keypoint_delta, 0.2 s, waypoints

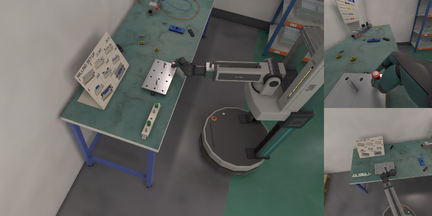R 182 1358 1292, -62 71 35, 49 0 87, 3, tips 16 30 121, 17 64 123, 7 33 70, -7 29 64, -16 31 56. Base. Camera 1415, 6 83 55, 100 -7 0

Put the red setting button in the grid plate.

R500505500503500503499500496t502516495i502484496m500500500r500500499l501500501 B500500500
